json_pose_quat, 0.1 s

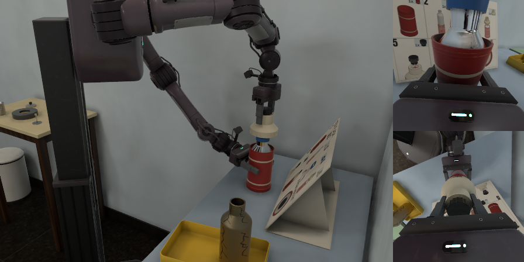R 555 -30 278, 0 0 -100, 82 58 0, 57. L 562 -42 92, 57 -81 -15, -82 -57 0, 90. Base. Camera 103 -1059 682, 18 91 -38, 98 -19 1
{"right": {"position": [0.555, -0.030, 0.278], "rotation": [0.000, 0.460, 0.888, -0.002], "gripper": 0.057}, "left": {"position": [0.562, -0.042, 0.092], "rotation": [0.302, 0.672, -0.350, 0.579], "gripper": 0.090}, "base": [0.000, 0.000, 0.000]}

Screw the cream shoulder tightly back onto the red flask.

{"right": {"gripper": 0.047}, "left": {"rotation": [0.302, 0.673, -0.350, 0.578], "gripper": 0.080}}
